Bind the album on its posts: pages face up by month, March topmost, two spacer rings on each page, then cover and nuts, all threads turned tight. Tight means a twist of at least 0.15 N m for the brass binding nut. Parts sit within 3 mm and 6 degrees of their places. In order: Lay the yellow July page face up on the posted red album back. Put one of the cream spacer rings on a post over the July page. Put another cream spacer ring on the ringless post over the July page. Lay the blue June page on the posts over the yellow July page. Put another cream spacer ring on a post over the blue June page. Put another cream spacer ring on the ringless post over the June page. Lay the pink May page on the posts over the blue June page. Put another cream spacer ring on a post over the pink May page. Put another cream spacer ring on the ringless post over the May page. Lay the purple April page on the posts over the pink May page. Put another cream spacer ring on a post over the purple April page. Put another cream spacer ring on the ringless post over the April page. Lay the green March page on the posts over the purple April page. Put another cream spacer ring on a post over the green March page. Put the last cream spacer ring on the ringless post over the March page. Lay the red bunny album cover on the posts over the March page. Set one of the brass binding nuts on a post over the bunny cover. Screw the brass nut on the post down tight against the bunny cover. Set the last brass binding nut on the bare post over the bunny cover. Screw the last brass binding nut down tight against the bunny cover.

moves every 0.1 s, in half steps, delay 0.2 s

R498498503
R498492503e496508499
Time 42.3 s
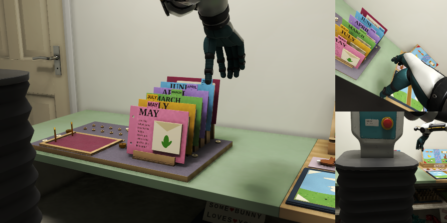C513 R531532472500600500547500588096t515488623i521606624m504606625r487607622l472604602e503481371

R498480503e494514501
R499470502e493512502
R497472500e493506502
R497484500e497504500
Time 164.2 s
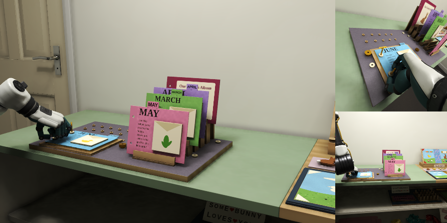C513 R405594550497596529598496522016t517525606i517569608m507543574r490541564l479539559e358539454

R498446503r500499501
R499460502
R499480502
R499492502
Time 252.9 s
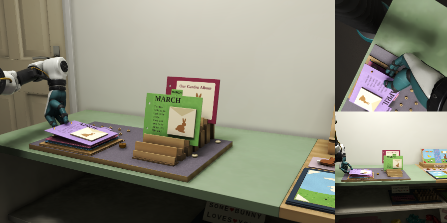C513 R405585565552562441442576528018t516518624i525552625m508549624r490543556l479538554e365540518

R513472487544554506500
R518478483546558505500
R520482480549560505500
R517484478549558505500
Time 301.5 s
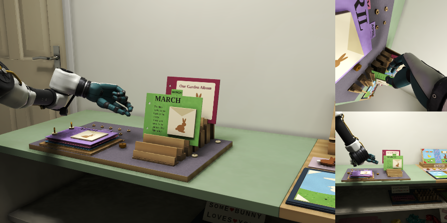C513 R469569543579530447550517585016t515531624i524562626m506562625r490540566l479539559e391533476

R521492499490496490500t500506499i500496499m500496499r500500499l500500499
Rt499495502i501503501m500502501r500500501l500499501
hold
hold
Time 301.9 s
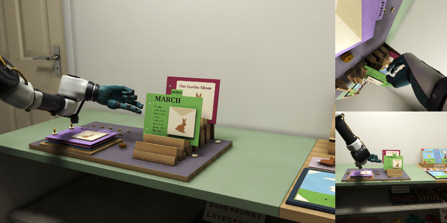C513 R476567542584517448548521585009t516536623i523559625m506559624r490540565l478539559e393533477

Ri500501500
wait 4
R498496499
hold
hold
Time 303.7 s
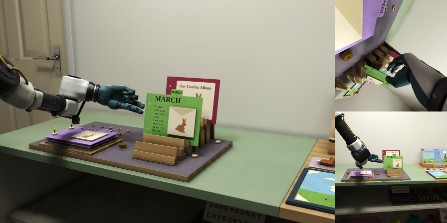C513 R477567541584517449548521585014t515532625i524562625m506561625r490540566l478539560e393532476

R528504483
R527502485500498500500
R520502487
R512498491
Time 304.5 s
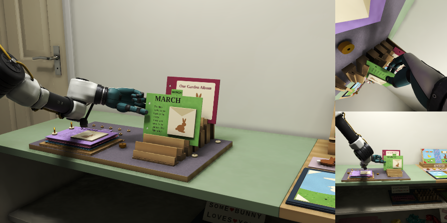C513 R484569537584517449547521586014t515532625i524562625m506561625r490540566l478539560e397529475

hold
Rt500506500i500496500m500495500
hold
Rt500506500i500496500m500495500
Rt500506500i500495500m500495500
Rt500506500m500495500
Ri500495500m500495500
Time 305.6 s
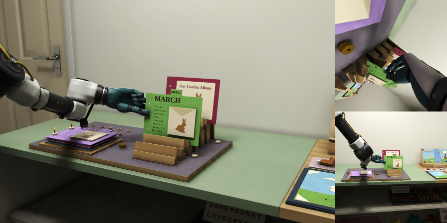C513 R483569537584517449547521586000t515540625i524554626m506554626r490540566l478539560e397529475

Rr500500497
Rt503527487i497487494m498486492r500500497l501501497
hold
Rr500500497
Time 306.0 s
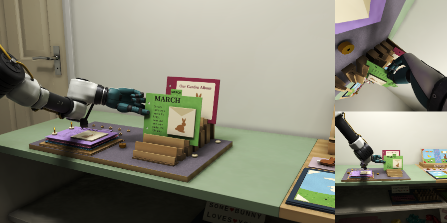C513 R484569537585517449547521586000t516542624i524554625m509553625r490540563l479540557e397529475

Rr500501497l500500498
hold
hold
R499492502t503527487i498488495m496486492r500501498l500501498
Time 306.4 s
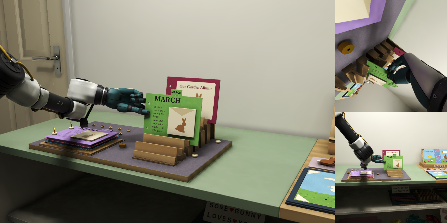C513 R484569537584517449547521586000t515542624i523554625m509553625r490541558l479540553e397529475

R498488503
R498478506
R493470510r499501499l500501499
R481464518
R464464528
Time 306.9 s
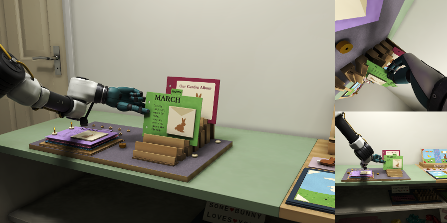C513 R483567538584517449547521586000t515542624i524554625m507553625r490542557l478541551e398529474

R441468541
R424468550
R414470553
R412470556
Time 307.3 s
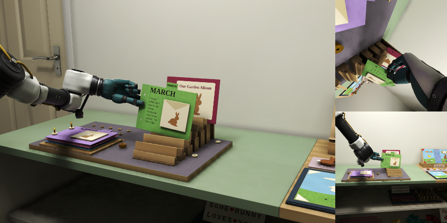C513 R476561544585517449547521586000t515542624i524553625m507553625r490542556l478542551e394532477

R410476555
R406480557
R405486555497500500500
R404490553494500501500
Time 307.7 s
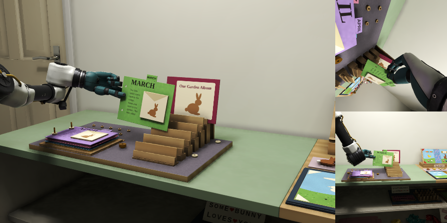C513 R459556554584517449547521586000t515542624i524553625m507553625r490542556l478542551e381540485

R409496546488500506500
R418500535479500511500
R431506521465500519500
R443512509455498523500
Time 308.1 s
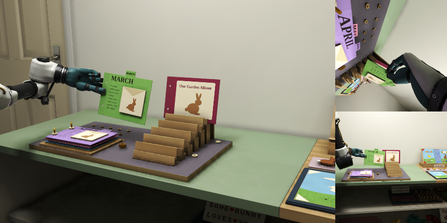C513 R441555564584516448547527584000t515542624i524553625m507553625r490542556l478542551e366545496

R450516502448498528500
R453518499444498530500
R453520499444500530500
R451524498444498530500
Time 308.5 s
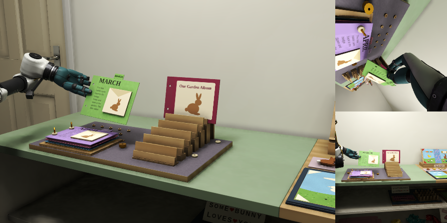C513 R430558566582514445539557572000t515542624i524553625m507553625r490542556l478542551e358545505

R447530497444498530500
R444536495444498530500
R438544495444500530500
R436550494444500530500
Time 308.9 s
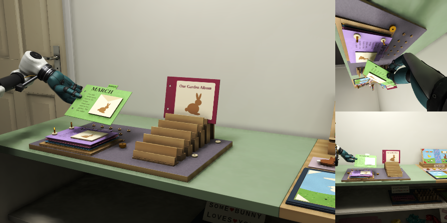C513 R421563565580509441523586545000t515542624i524553625m507553625r490542556l478542551e353543513

R436554494448498528500
R441554495453498525500
R460546497469500517500
R481534498486500509500
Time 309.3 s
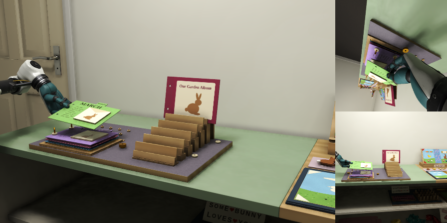C513 R409573564580503440504599511000t515542624i524553625m507553625r490542556l478542551e348540521

R495518496
R500506497500500500500
hold
R498496499
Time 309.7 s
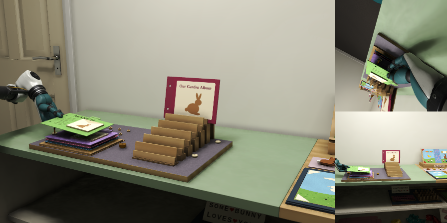C513 R406580564580502440498600501000t515542624i524553625m507553625r490542556l478542551e348539524

hold
Rt504527487r500501499l501498502
hold
hold
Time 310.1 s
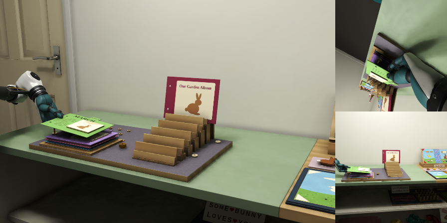C513 R406580564580502440499600501000t515542624i524553625m507553625r490542556l478542551e348539524

Rl501498502
hold
Rl502498502
hold
hold
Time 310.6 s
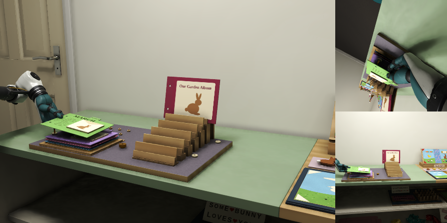C513 R406580564580502440499600501000t516542625i524554625m507553625r490543556l479538554e348539524

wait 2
R498502499497502500500
R500508500494504498500
R500512500493506500500
R501510498493506500500
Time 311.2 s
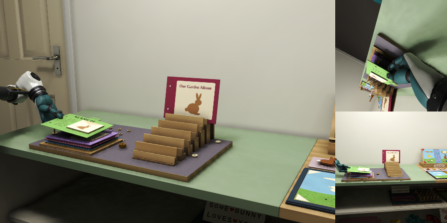C513 R406581564579501439498600499000t516542625i524554625m507553625r490543556l480538554e348539525

R500506497
hold
hold
hold
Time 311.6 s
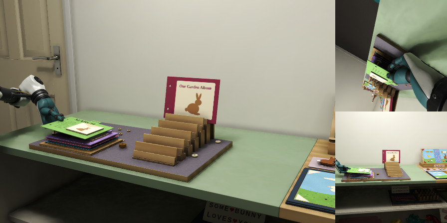C513 R406583564577499437499600496000t516542625i524554625m507553625r490543556l480538554e349538527

hold
hold
hold
hold
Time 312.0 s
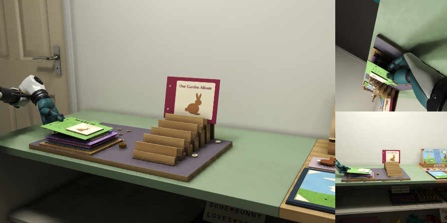C513 R406583564577499437498600496000t516542625i524554625m507553625r490543556l480538554e349538527

hold
hold
hold
hold
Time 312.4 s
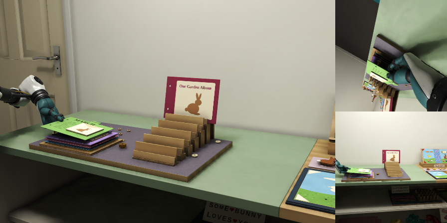C513 R406583564577499437498600496000t516542625i524554625m507553625r490543556l480538554e349538527

R497496500502500501500
R499496502505500504500
R498496499507500508500
R498496499508500509500
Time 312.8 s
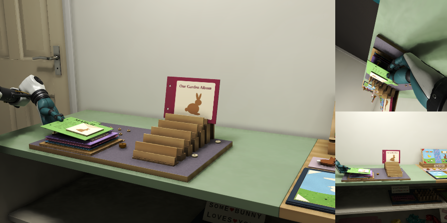C513 R406583564577501437497600497000t516542625i524554625m507553625r490543556l480538554e349538527

R498494499509500512500
R500494500510500513500
R498496499510502513500
R498498499508502509500
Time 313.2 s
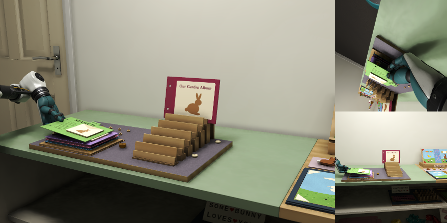C513 R406583564577510437490599503000t516542624i524554625m507553625r490543556l480538554e350539525

R498496499505500506500
hold
R498496499502500501500
hold
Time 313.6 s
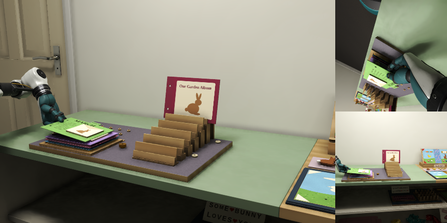C513 R406583564576517437484598508000t516542624i525554625m507553625r490543556l480538554e350540523

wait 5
R498498499t502514495i498494498m499493497l499500500
R497500498t500501500i500499500m500499500l500500501
R493498500t500498500i500502500m500502500l501500500
R486498505t500496500i500504500m500504500l501500500
R480492510503502502500t500490499i502514501m500511500r500499502l500500501
R473486515509506502500t500475499i501522500m500520500r501496504l500501503
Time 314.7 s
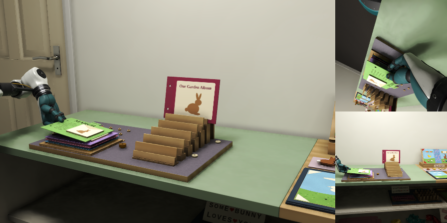C513 R406583564576517437484598508000t516539625i525555625m507555626r490543556l479538555e350540523

R473476515522516507500t500467499i500527500m499530500r500499505
R480470513537526511500t500463499i498533499m499532500r500499503l501500502
R490464507549534515500t500472499i498527499m499528501r499501505l500500501
R496464502553538516500m500521499l500500501
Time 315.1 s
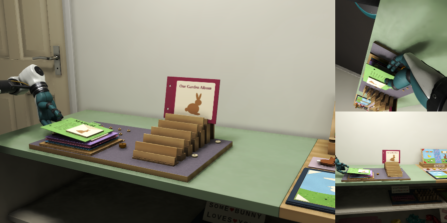C513 R401581567569529434482596522064t516507625i525586626m507585626r490541560l479538557e349540523

R504468495557540518500t500490499m500512499r500501503
R510474490558542517500i500505499r500500502l500501501
R518482483558542517500
R521488479559542518500l500501501
